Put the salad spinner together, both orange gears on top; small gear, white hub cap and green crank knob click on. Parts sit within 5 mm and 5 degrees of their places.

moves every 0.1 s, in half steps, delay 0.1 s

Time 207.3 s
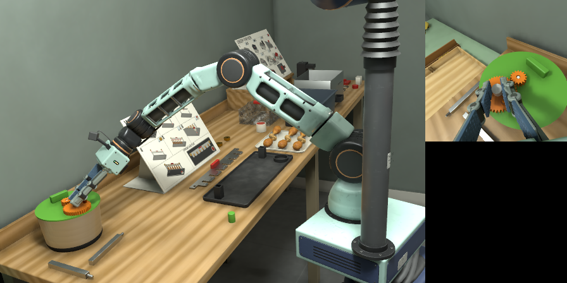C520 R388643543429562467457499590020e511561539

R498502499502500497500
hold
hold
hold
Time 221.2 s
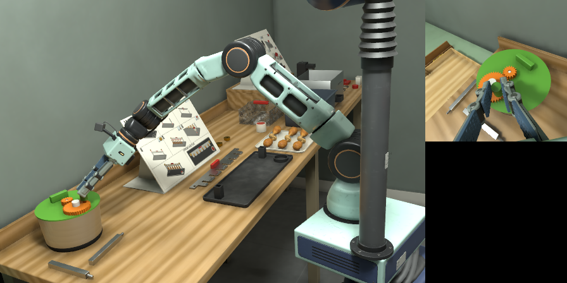C520 R394638548428564474466499594023e516553536

hold
R502490501
R503472502
R516454505500500500540
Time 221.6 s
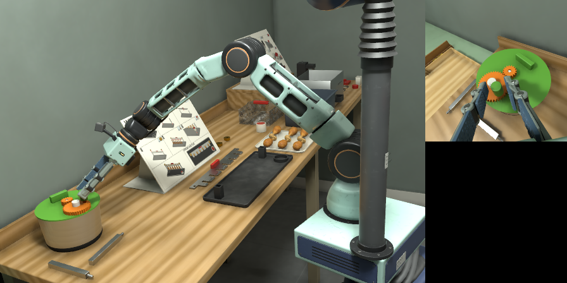C520 R394638548428564474466499594036e516553536

R535444511501500498540
R551444520501500498540
R559450522498500499535
R554462519
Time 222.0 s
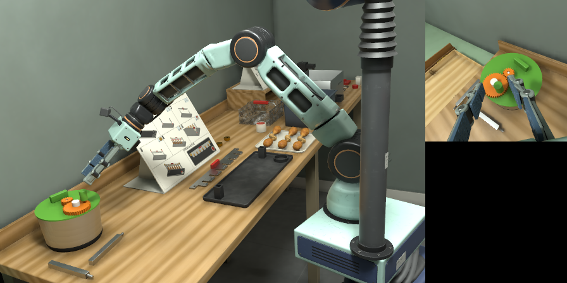C520 R401626550428565475466499594058e523545533

R540472514
R525484510
hold
hold
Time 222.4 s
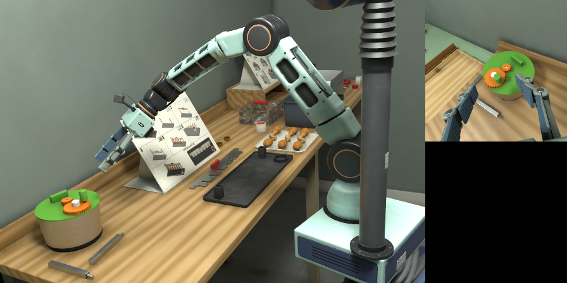C520 R410620554428565474466500594080e530540532

hold
hold
hold
hold
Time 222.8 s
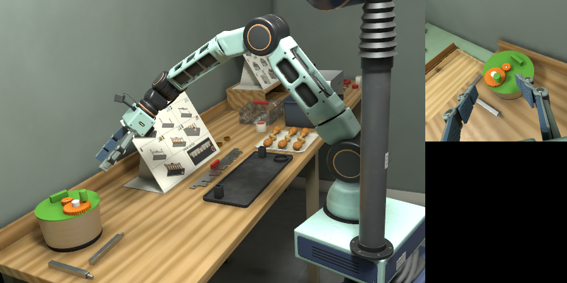C520 R410620554428565474466500594080e530540532

hold
hold
hold
hold
